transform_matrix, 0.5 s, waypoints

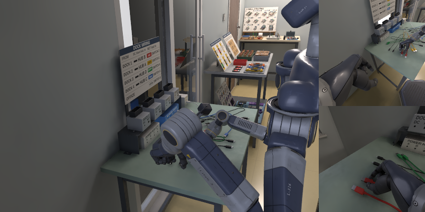R 417 -80 14, -18 54 -82, 95 32 0, 2, tips 16 33 124, 16 57 125, 7 44 68, -10 40 60, -21 40 54. L 364 302 273, -16 -34 -93, -91 42 0, 14, tips 15 -26 124, 16 -68 126, 6 -43 74, -10 -41 66, -21 -39 59. Base. Camera 119 891 714, 41 -83 -38, -90 -42 -6
right matrix: -0.261 0.948 -0.184 0.417 0.776 0.319 0.544 -0.080 0.574 -0.001 -0.819 0.014; gripper: 0.002; thumb: 0.016 0.033 0.124; index: 0.016 0.057 0.125; middle: 0.007 0.044 0.068; ring: -0.010 0.040 0.060; little: -0.021 0.040 0.054
left matrix: -0.391 -0.907 -0.155 0.364 -0.840 0.420 -0.342 0.302 0.376 -0.003 -0.927 0.273; gripper: 0.014; thumb: 0.015 -0.026 0.124; index: 0.016 -0.068 0.126; middle: 0.006 -0.043 0.074; ring: -0.010 -0.041 0.066; little: -0.021 -0.039 0.059
base: 0.000 0.000 0.000

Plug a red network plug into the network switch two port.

right matrix: -0.261 0.948 -0.183 0.418 0.776 0.319 0.544 -0.081 0.574 0.000 -0.819 0.024; gripper: 0.000; thumb: 0.018 0.060 0.113; index: 0.021 0.032 0.113; middle: 0.006 0.044 0.064; ring: -0.010 0.042 0.057; little: -0.021 0.041 0.051
left matrix: -0.391 -0.907 -0.155 0.364 -0.841 0.420 -0.341 0.302 0.375 -0.003 -0.927 0.273; thumb: 0.015 -0.027 0.124; index: 0.015 -0.068 0.126; ring: -0.010 -0.041 0.065
